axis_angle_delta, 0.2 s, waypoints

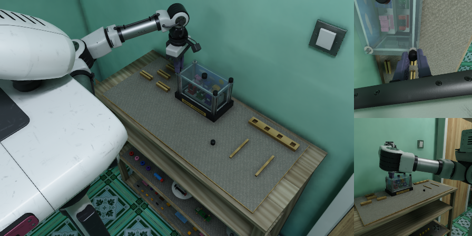R 727 165 170, -1 1 -100, -96 -27 1, 17. Base. Camera 65 -507 946, 45 48 -75, 70 -72 -4

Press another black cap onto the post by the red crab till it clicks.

position: 0.0 0.0 -0.8; gripper: 0.0
base: 0.0 0.0 0.0
